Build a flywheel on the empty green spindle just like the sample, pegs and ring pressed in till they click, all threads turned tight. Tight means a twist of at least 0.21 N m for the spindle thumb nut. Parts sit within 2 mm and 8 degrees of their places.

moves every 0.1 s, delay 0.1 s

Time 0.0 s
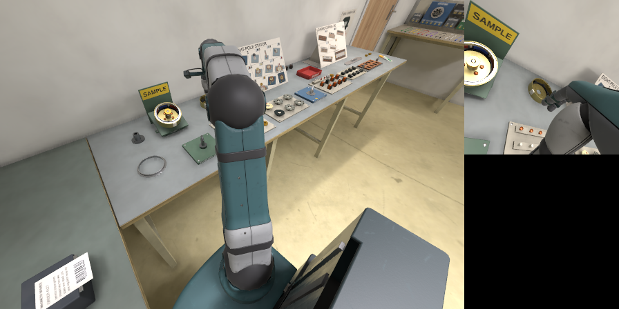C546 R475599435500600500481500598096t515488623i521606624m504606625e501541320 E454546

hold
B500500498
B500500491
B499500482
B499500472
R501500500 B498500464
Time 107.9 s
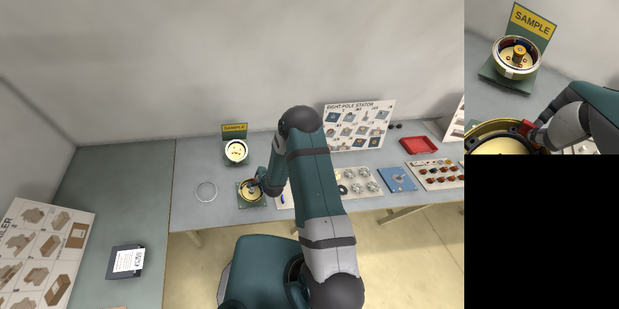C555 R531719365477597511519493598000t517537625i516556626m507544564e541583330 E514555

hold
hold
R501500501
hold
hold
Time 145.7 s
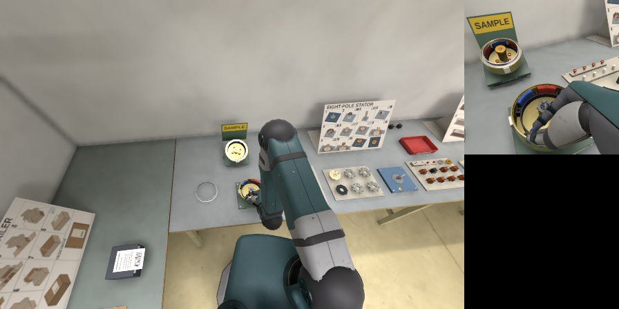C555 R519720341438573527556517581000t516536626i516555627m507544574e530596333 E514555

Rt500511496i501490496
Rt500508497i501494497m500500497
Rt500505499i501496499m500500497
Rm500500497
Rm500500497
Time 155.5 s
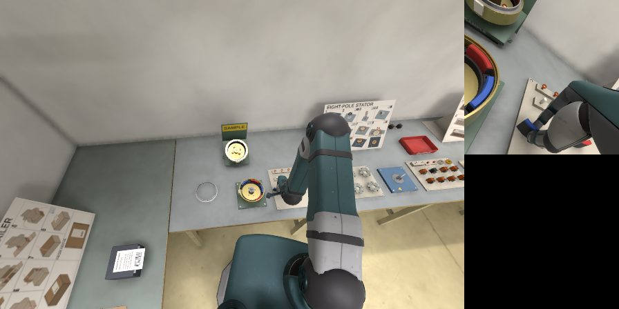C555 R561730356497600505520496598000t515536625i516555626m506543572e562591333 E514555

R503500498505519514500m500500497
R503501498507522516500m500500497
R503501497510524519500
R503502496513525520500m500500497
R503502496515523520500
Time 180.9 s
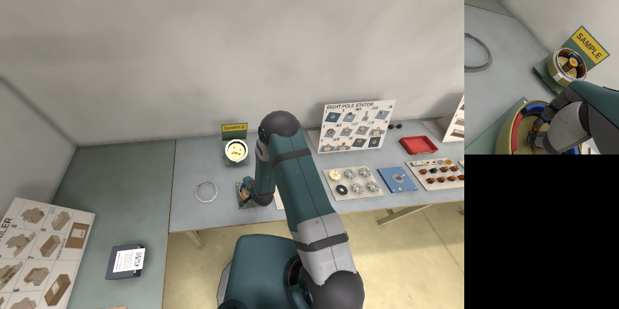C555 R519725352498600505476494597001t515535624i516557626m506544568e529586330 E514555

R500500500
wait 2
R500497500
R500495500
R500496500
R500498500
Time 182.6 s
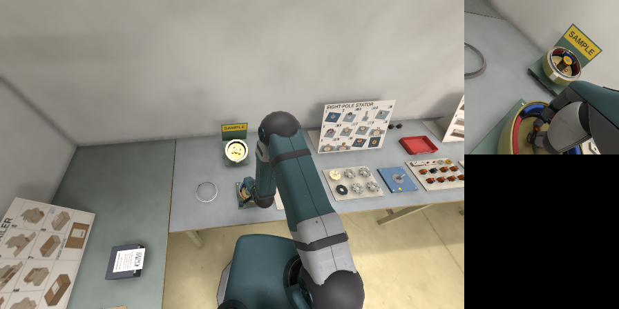C555 R519724352492599508483491598000t515535624i516557626m506544568e529587330 E514555

hold
hold
R500501500
R500503500
R500504500
R500503499
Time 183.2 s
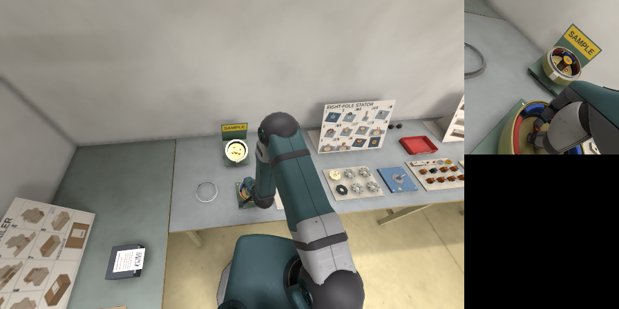C555 R519725352492599508483491598000t515535624i516557626m506544568e529588330 E514555

R500502499
hold
Ri500497499
hold
hold
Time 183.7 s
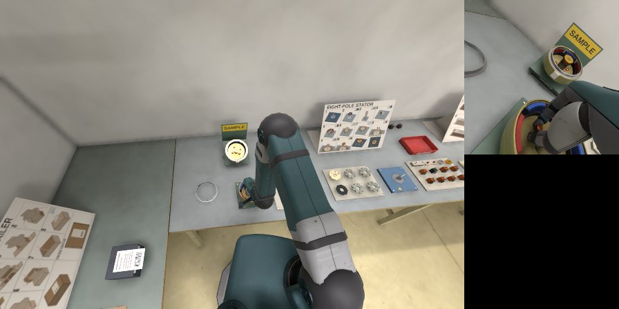C555 R519726352492599508483491598000t516537624i516555625m506544568e529589330 E514555

R500497500
R500495500
R500495500
hold
hold
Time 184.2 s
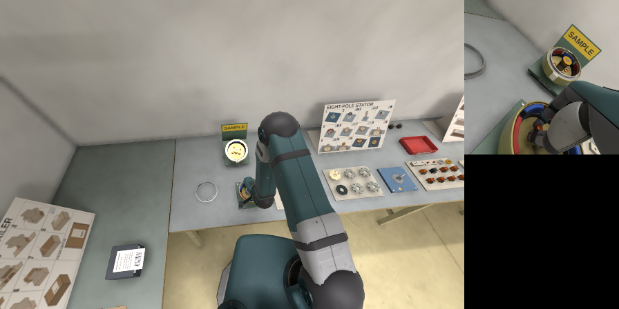C555 R519724352492599508483491598000t516537624i516555625m506544568e529587330 E514555

hold
R500501500500502502500
R500501499500504504500
R500502499501504504500
R500502499501503503500
R500501499500502502500
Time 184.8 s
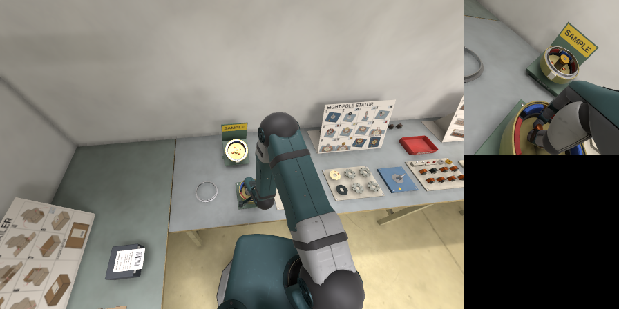C555 R518725352488599509488490599000t516537624i516555625m506544568e529589330 E514555

R500500500500501501500
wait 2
R501500500
hold
R501500500500501500500
hold
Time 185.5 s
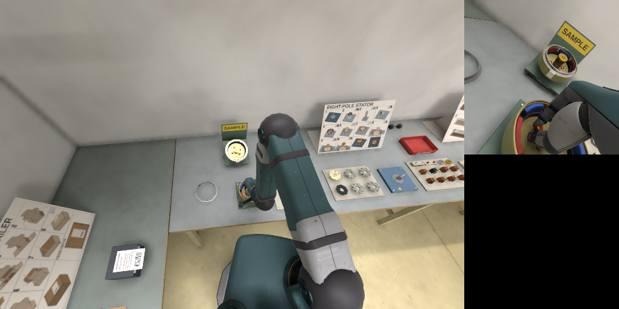C555 R519725352487599509490489599000t516537624i516555625m506544568e529589331 E514555

hold
R500501499500500500500
R500502499
R500503500
R500503500
hold
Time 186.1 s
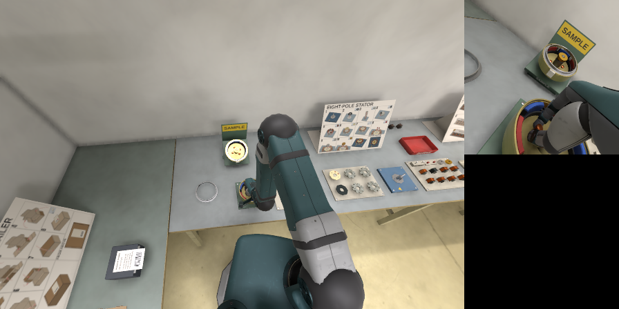C555 R519726352487599509490489599000t516537624i516555625m506544568e529590331 E514555

hold
hold
R500500501499497497500
R500500502498495495500
R499499503497493493500
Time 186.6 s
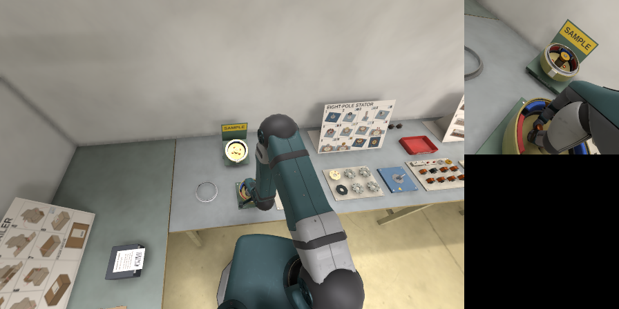C555 R519726352490599507486491599000t516537624i516555625m506544568e529589331 E514555

R499498503496492492500
R499498502497492493500
R500499501498495495500
R500499501498497497500
hold
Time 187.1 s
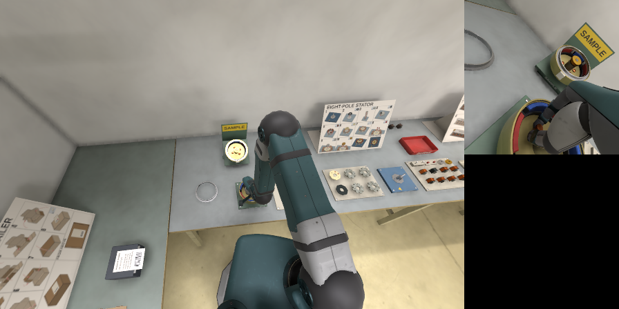C555 R519726353500600502475498597000t516537624i516555625m506544568e529586329 E514555

hold
hold
R500502500
R500503500
R500504500
R500504500
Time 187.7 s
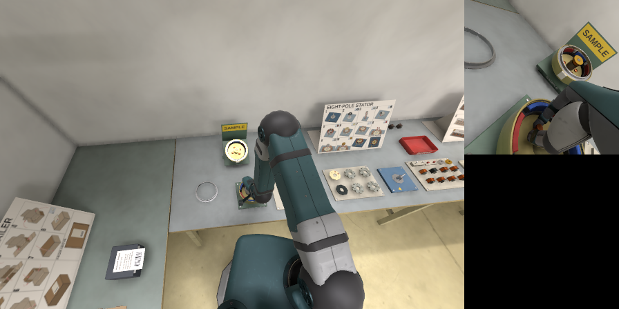C555 R519727353500600501474499597000t516537624i516555625m506544568e529586329 E514555

hold
hold
hold
R500502499501495497500
R499501499503491494500
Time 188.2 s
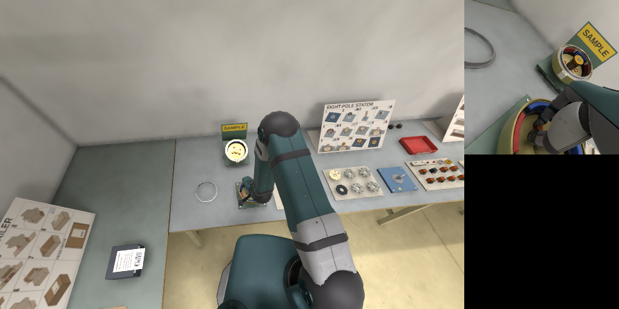C555 R519727353501600502472498596000t516537624i516555625m506544568e528586330 E514555

R499500499503490494500
R499499498502492495500
R500499499502495497500
R500499500
hold
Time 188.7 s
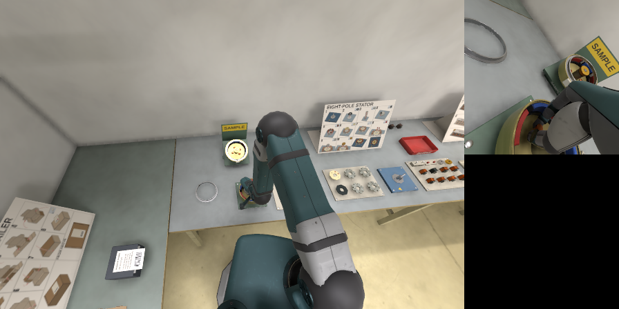C555 R519726352508599507461497592000t516537624i516555625m506544568e528586329 E514555

hold
R500501500
R500502500
R500502500
R500503500
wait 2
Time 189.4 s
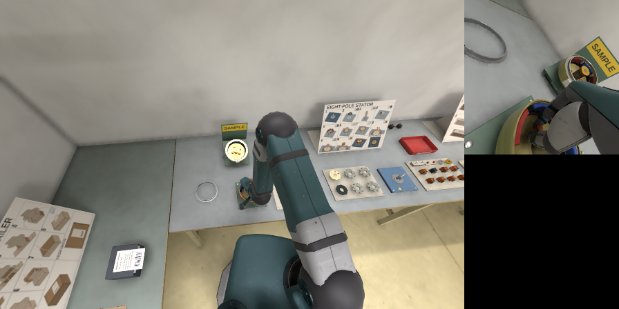C555 R518727352508599507461497592000t516537624i516555625m506544568e527587330 E514555

hold
R501501500
R501499500
R501498501499502501500
R501498501499505503500
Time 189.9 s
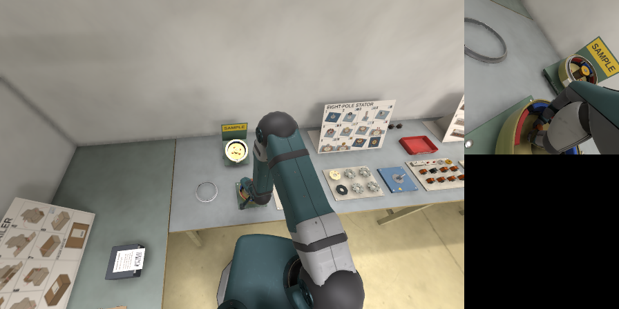C555 R519726352508600506462498592000t516537624i516555625m506544568e528586329 E514555

R501499501499506504500
R501500500499505504500
R501500500499503502500
hold
hold
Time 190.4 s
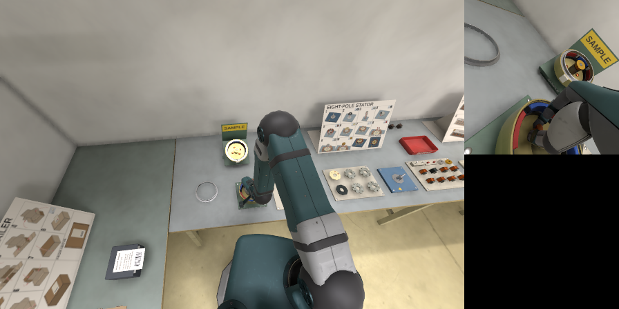C555 R519726352503600504469497595000t516537624i516555625m506544568e528586329 E514555

hold
R500501501
R500502501
R500502500
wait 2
R500499499
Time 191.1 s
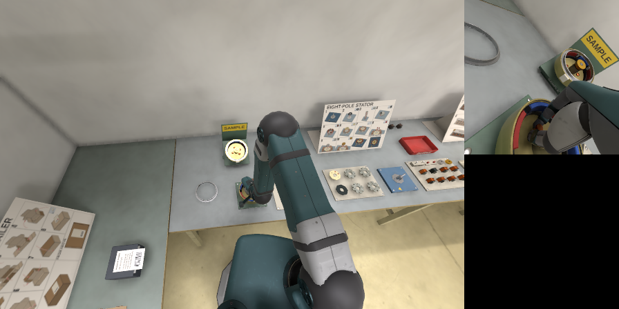C555 R519727353503600504469497595000t516537624i516555625m506544568e528587329 E514555

hold
hold
R501501500
hold
hold
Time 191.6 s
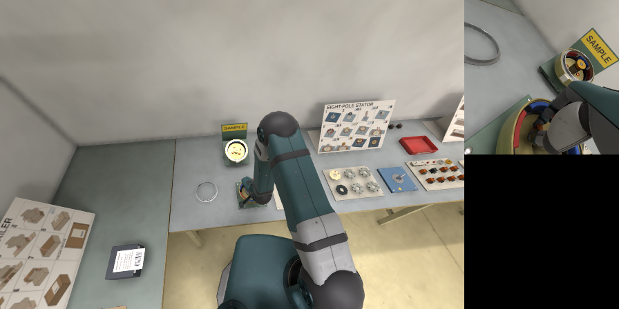C555 R519727352504600504469497595000t516537624i516555625m506544568e528586329 E514555

hold
Rt499501500i500499500
R500500500t501500500i500499500
Rt500498500i500502500
Rt500497500i500503500
hold
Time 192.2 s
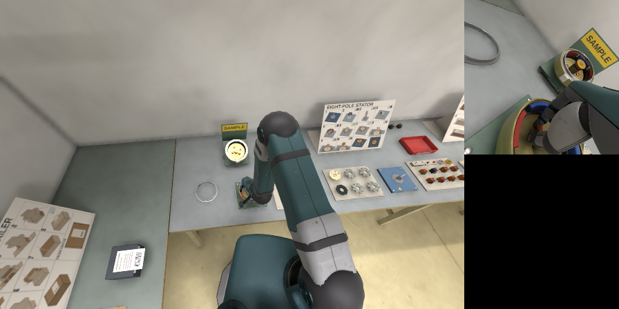C555 R519727352504600504469497595000t516535624i516557625m506544568e528586329 E514555

hold
hold
Rt500499500
hold
hold
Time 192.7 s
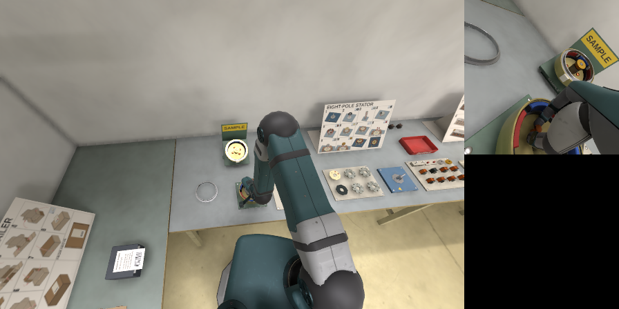C555 R519727352504600504469497595002t516534624i516559625m506544568e528586329 E514555

hold
Rt501498500
Rt500495500i499503499
hold
Rt500496500i499502500
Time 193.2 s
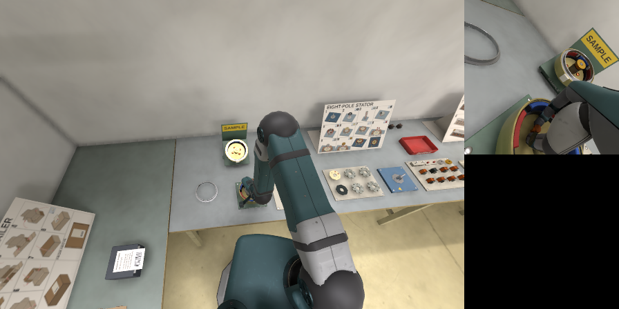C555 R519727352504600504469497595007t516530624i516560625m506544568e528586329 E514555

hold
R500492500
R500481500
R500475500t500502501i500502500m500500502
R500475499
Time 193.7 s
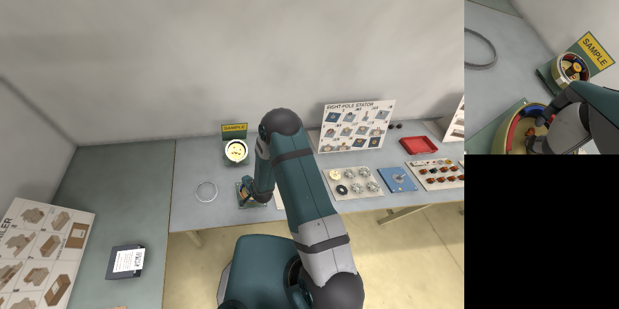C555 R519720352503600504469497595009t516529624i515561625m506544568e529580327 E514555

R500482500i500502500m500500502
R500491500t499500500m500500502
Rm500500502
Rm500500502
Rm500500502
Rm500500502
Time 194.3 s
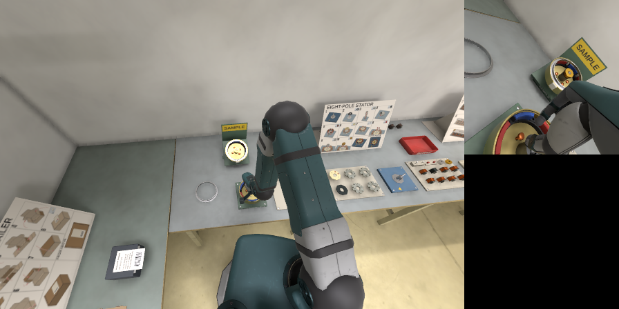C555 R519715352503600504469497595009t515530624i515563625m507544572e530575325 E514555

Rt500499500i500502500m500500502
R499492502498499498500t500496500i500504500
R497480504494495495500
R493480509488490490500
R490490513481483486500
R488500517477479484500
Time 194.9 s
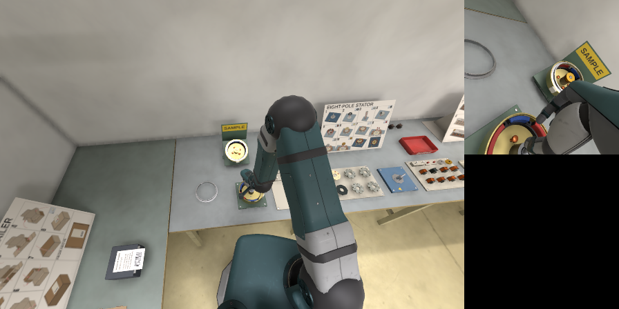C555 R517709355513599493459512590014t515526624i516567625m507544574e529566320 E514555

R487505517475477485500
R488512515475478487500
R489519513476479489500
R492524509483484493500
R496524504491492497500
